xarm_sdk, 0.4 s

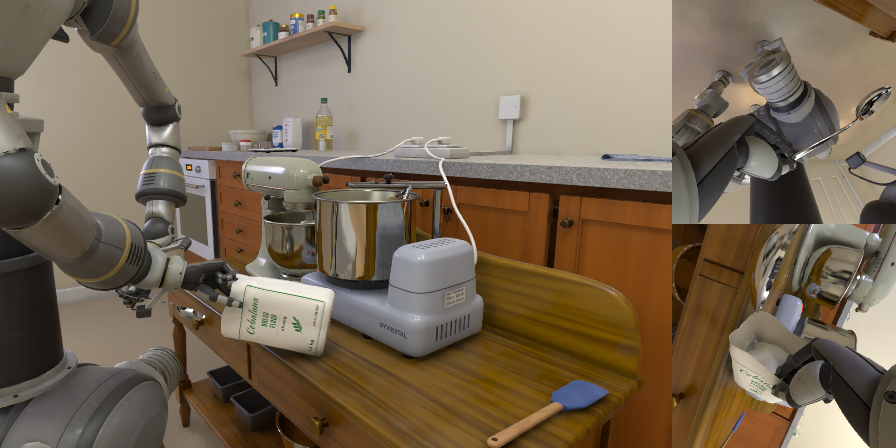R 383 147 111, 88 -21 -42, 24 97 1, 0, tips 13 33 104, 20 43 105, 5 44 105, -9 36 46, -18 35 43. L 139 188 103, 17 -98 3, 17 6 98, 0, tips 14 -35 104, 21 -44 106, 6 -44 104, -9 -36 47, -18 -36 43. Camera 661 -622 408, -12 98 -18, 99 12 -1
right.set_servo_cartesian([382.9, 147.2, 111.3, 178.7, 65.1, 165.1])
right.set_gripper_position(0)
right.move_thumb(12.9, 33.1, 103.8)
right.move_index(19.9, 43.2, 105.1)
right.move_middle(5.5, 44.4, 105.0)
right.move_ring(-8.9, 35.7, 46.1)
right.move_little(-18.1, 34.7, 42.5)
left.set_servo_cartesian([139.1, 188.0, 103.3, 88.0, 10.3, 9.5])
left.set_gripper_position(0)
left.move_thumb(14.0, -34.9, 104.3)
left.move_index(21.1, -44.1, 105.6)
left.move_middle(6.0, -44.3, 104.2)
left.move_ring(-8.7, -35.8, 47.0)
left.move_little(-18.4, -35.6, 42.6)

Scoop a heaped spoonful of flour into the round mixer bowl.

right.set_servo_cartesian([383.0, 146.9, 110.7, 179.1, 64.7, 165.2])
right.move_thumb(18.4, 49.1, 96.8)
right.move_index(17.6, 34.6, 101.3)
right.move_middle(4.7, 36.7, 101.6)
right.move_ring(-9.0, 35.8, 46.9)
right.move_little(-17.7, 34.7, 42.7)
left.set_servo_cartesian([142.3, 187.4, 102.7, 88.4, 9.8, 10.0])
left.move_thumb(16.4, -56.1, 94.1)
left.move_index(16.0, -28.8, 97.6)
left.move_middle(5.1, -38.9, 101.3)
left.move_ring(-9.0, -35.2, 46.8)
left.move_little(-18.0, -35.1, 43.0)
